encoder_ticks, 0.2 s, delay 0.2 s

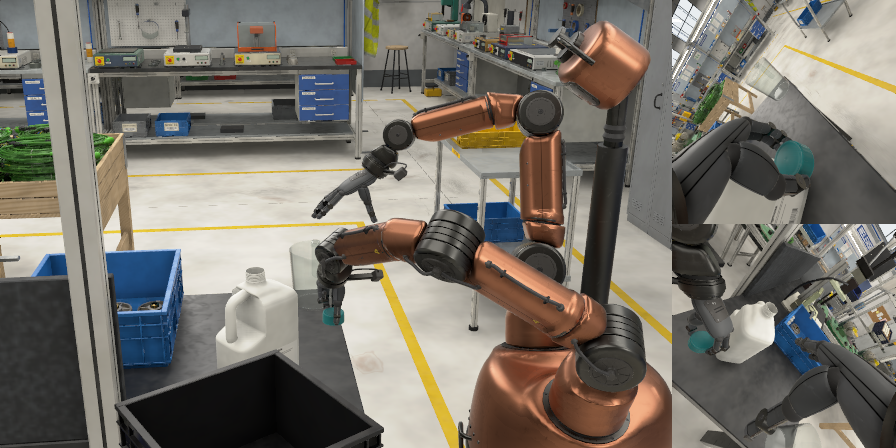R joints 12 -10 -6 111 -8 38 -21, 397 -351 345, 0 0 -100, 100 0 0, 81, tips 13 -11 103, 22 115 88, 3 123 91, -14 118 86. L joints -19 58 27 79 -19 35 -38, 452 -228 173, 0 0 -100, -10 99 0, 39, tips 13 -13 104, 20 -65 105, 4 -65 105, -8 -36 47. Torso joints 174. Camera 614 1250 897, -11 -94 -33, -99 11 0
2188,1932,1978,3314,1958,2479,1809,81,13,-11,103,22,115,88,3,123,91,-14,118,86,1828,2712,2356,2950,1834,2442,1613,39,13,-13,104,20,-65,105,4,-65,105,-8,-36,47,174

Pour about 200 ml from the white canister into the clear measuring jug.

2181,1949,1980,3311,1982,2446,1828,81,13,-10,103,22,118,85,3,123,92,-14,118,86,1826,2539,2328,3053,1861,2453,1721,25,15,-45,95,18,-47,101,4,-48,100,-8,-36,47,174
